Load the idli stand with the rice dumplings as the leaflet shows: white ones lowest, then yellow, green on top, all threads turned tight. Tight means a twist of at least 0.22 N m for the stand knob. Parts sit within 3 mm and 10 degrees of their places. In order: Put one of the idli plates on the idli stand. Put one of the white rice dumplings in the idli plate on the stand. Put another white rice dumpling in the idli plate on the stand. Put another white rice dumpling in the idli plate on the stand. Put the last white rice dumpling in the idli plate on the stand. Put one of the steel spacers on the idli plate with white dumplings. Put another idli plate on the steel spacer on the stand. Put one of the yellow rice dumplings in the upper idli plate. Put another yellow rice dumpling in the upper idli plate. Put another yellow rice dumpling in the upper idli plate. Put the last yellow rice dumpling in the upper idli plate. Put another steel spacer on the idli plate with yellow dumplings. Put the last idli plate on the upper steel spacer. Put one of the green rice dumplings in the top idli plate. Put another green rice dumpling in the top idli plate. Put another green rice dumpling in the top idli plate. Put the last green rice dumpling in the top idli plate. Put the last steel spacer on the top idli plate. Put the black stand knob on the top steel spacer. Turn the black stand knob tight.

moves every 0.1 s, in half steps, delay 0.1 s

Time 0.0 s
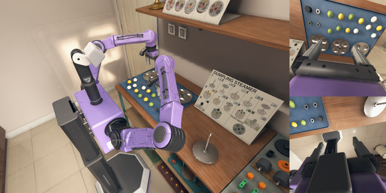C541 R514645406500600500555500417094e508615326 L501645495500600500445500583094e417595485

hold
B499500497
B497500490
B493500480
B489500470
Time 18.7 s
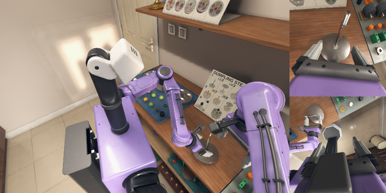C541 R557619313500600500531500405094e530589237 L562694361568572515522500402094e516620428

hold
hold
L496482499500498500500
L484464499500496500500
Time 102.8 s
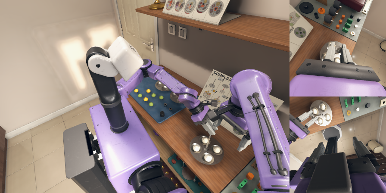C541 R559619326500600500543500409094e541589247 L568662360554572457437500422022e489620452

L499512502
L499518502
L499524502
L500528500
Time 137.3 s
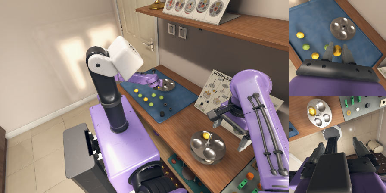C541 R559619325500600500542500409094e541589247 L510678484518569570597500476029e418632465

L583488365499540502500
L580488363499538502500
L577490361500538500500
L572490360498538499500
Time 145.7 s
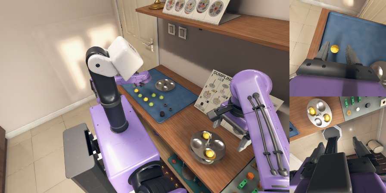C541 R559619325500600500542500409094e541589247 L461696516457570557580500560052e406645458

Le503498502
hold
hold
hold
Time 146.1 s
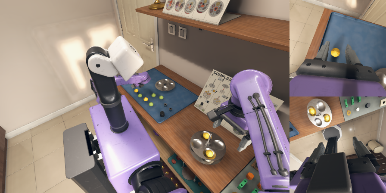C541 R559619325500600500543500409094e541589247 L459699517455570556578500563052e406645458

L497516501
L497530501
L497544501
L498548499
L498546499
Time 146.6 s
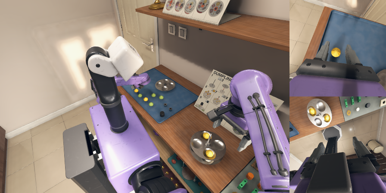C541 R559619325500600500543500409094e541589247 L459703517455570556578500563052e407645459

L498542499
L501528498
hold
hold
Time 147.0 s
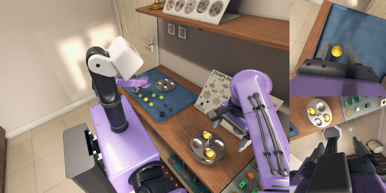C541 R559619325500600500543500409094e541589247 L458709517454569556578500563052e408645459

L500500500501500498497
hold
hold
hold
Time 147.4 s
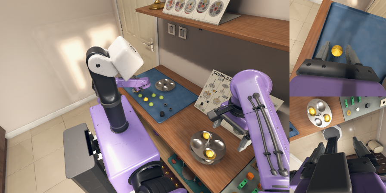C541 R559619325500600500542500409094e541589247 L459710517455569556578500563052e408645459

hold
L500500500500500500496
L500500500500500500497
hold
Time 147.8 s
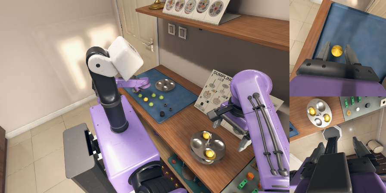C541 R559619325500600500542500409094e541589247 L459710517455569556578499563048e408645459

L500500500500500500497
hold
L500500500500500500497
hold
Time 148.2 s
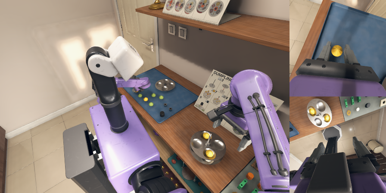C541 R559619325500600500543500409094e541589247 L459710517455569556578499563043e408645459

L500500500500500500497
hold
L500500500500500500497
hold
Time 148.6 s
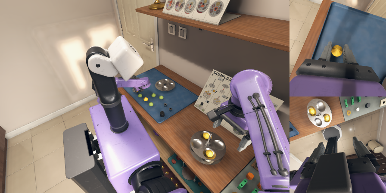C541 R559619325500600500543500409094e541589247 L459710517455569556578499563037e408645459

L500500500500500500497
hold
hold
L500500500500500500497
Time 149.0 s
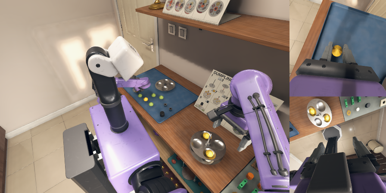C541 R559619325500600500543500409094e541589247 L459710517455569556578499563033e408645459

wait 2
L500480500500500500497
L501456498
L510422492500502500500
L522402481500506500500
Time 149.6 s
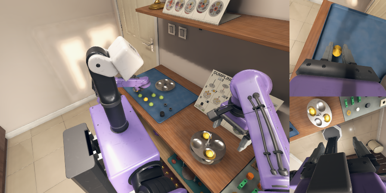C541 R559619326500600500542500409094e541589247 L459708518455570556578499563030e408645459

L552404463499518502497
L579418445499532502500
L603436432501542503500
L614450423502546501500
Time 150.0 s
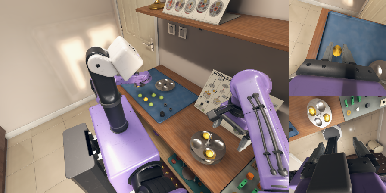C541 R559619325500600500542500409094e541589247 L465693513460570559583500556029e407643459

L619456419500546500500
L620460418500546500500
L620460415500546500500
L620460415500548500500
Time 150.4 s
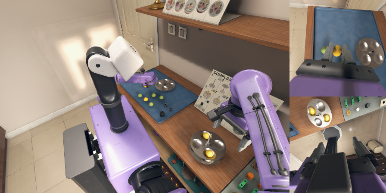C541 R559619325500600500542500409094e541589247 L484685500476569568594500533029e414636463

L620460410498548499500
L618462409498550499500
L616464403498550499500
L612466397498550499500
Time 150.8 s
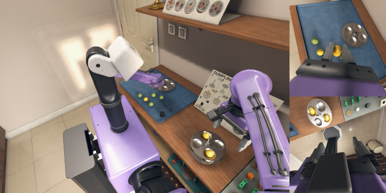C541 R559619325500600500543500409094e541589247 L503679486494569572600500508029e427625468

L607468391498550499500
L601470385497550501500
L594472378500552500500
L589476374500552500500
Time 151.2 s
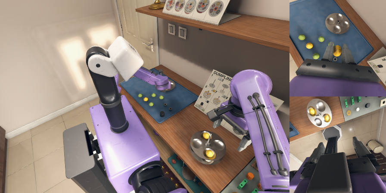C541 R559619325500600500543500409094e541589247 L521673470514569571598500480029e441615468

L581478369498552499500
L574482364498552499500e577478483
L568484360498552499500
L561488355498552499500
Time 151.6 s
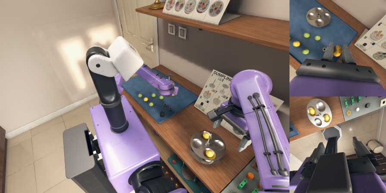C541 R559619325500600500542500409094e541589247 L534669449533569564589500454029e454609465

L553490352498552499500
L546494349497552501500
L540496348497550501500
L534498346500548500500
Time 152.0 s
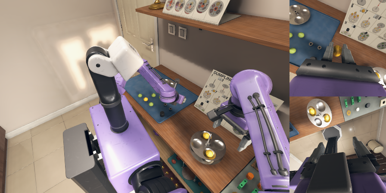C541 R559619325500600500543500409094e541589247 L543668426550569552572500431029e467606461

L531500346498548499500
L529500345498548499500
L527500344497548501500
L525502344499548502500
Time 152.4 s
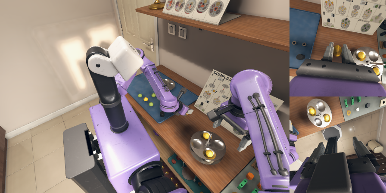C541 R559619325500600500543500409094e541589247 L549667401562569537551500414029e481604453

L525502344500550500500
L524508349498548499500
L520534375498540499500
L513562407498528499500
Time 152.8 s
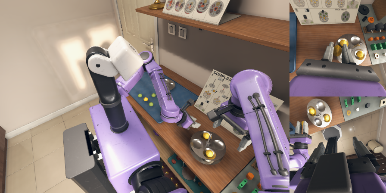C541 R559619325500600500542500409094e541589247 L553668376569570520527501404029e493604442

L507574447498518499500
L504568473
L501546491
L499526497
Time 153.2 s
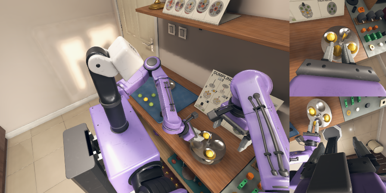C541 R559619325500600500543500409094e541589247 L555678365571569511515500401029e501610436

hold
hold
hold
hold
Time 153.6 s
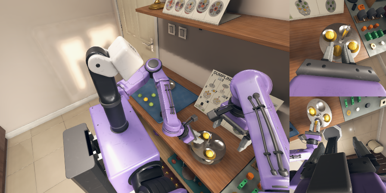C541 R559619325500600500543500409094e541589247 L555681364571569510514500401029e502612435

L502514501
L502528501
L502540501
L502540501
L500532500
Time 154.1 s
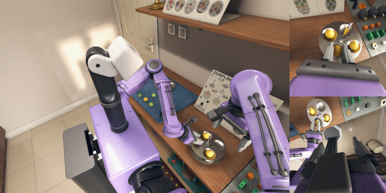C541 R559619325500600500542500409094e541589247 L555684364571569510514500401029e503614435

L498524499501500503514
hold
L500506500
L500502500500500500500
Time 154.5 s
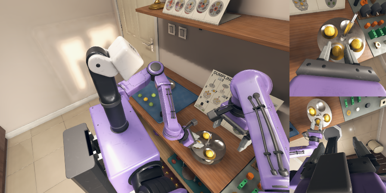C541 R559619325500600500542500409094e541589247 L555689364571570510514500401043e504616434

L500498500
L499480502
L499456502
L501420503
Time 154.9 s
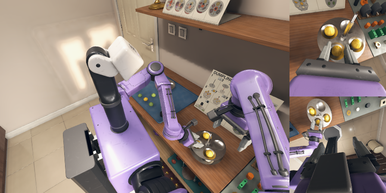C541 R559619325500600500543500409094e541589247 L555688364571570510514500401043e504616434

L500396507
L499394536500508500500
L497412571501516503503
L497444607501524503500
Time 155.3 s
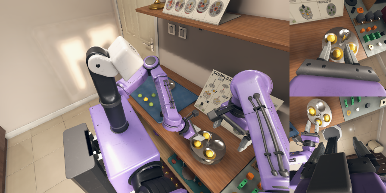C541 R559619325500600500542500409094e541589247 L555672367571570509512500401044e499609438

L496472629499528504500
L494492639499528504500
L493500641499530504503
L491502640499530504500
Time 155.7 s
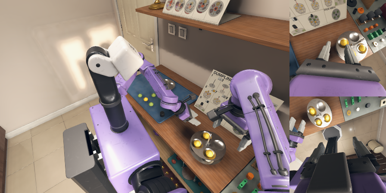C541 R559619326500600500543500409094e541589247 L554667388570572498497500400049e478611458

L489502639501532503500
L482504638501534503500
L474508640502534504503
L462512636501534506500
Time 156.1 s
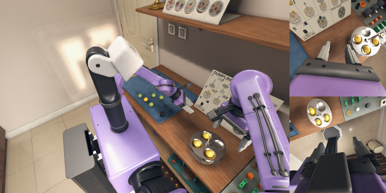C541 R559619325500600500542500409094e541589247 L552668410566574486479501402052e453618468

L450518633501534506500
L438524625501536506500
L427528620502536504500
L417532613502536504500
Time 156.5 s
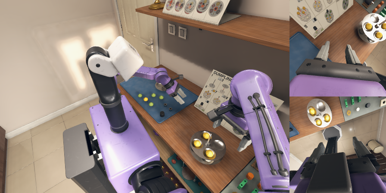C541 R559619325500600500543500409094e541589247 L544671432560576474460500408052e432625469

L409536607502534504500
L402540600504532505500
L395542593504532505500
L389544586504532505500
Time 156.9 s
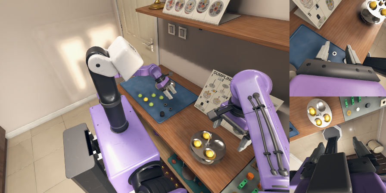C541 R559619325500600500543500409094e541589247 L529677449554577465444501417052e418631465

L384546583504532505500
L382548579504532505500
L381550578504532505500e460508477
L381550578503532507500
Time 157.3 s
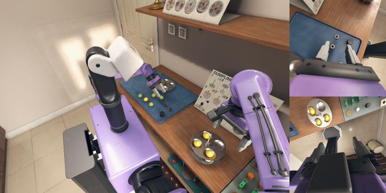C541 R559619325500600500543500409094e541589247 L511684463546578458431502428052e407636460

L381548578503532507500
L385548576503532507500
L393548570504528505500
L416550554504522505500
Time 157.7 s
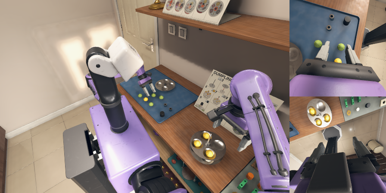C541 R559619325500600500543500409094e541589247 L492692476537580452420501441052e402636457

L443548536502516504500
L469534520
hold
hold
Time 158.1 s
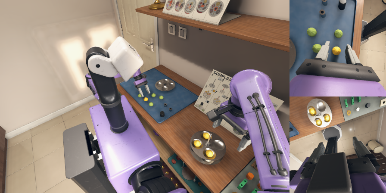C541 R559619325500600500543500409094e541589247 L483699482532580450415501447052e402636457

L500502500
hold
hold
L501516498
L499530497501502503500
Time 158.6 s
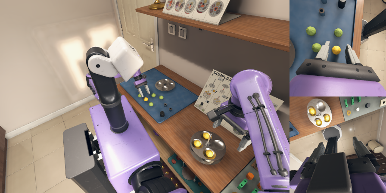C541 R559619325500600500543500409094e541589247 L483699482531581450415500448052e403636457

L499544497
L499548497
L500546500
L500542500
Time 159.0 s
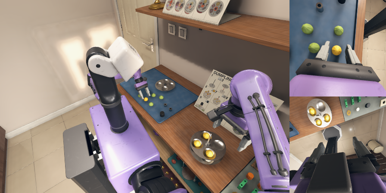C541 R559619325500600500543500409094e541589247 L483706482530581450414499449052e404636458

L500528500
hold
hold
L498500499500500500497
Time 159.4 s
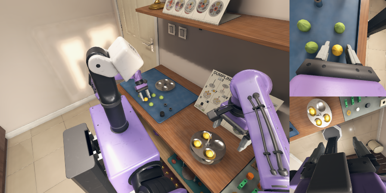C541 R559619325500600500543500409094e541589247 L483710482530581450414499449052e406636459

L498500499500500500496
L500500500500500500497
hold
L500500500500500500497
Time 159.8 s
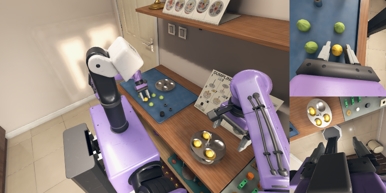C541 R559619325500600500542500409094e541589247 L483711482530581450414499449046e406636459

hold
L500500500500500500497
hold
L500500500500500500497
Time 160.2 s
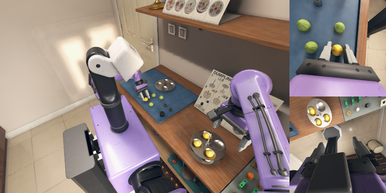C541 R559619325500600500542500409094e541589247 L483711482530581450414499449040e406636459

hold
L500500500500500500497
hold
hold
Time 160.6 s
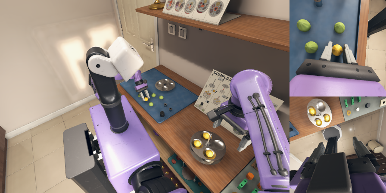C541 R559619325500600500543500409094e541589247 L483711482530581450414499449035e406636459

L500500500500500500497
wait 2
L500478500500500500497
L501454498
L513420492
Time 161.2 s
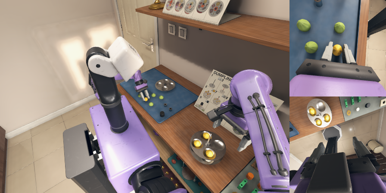C541 R559619325500600500543500409094e541589247 L483710482529581450414499449032e406636459

L530400484500502500500
L563404468500508500497
L593424453500512500500
L616446441500514500500
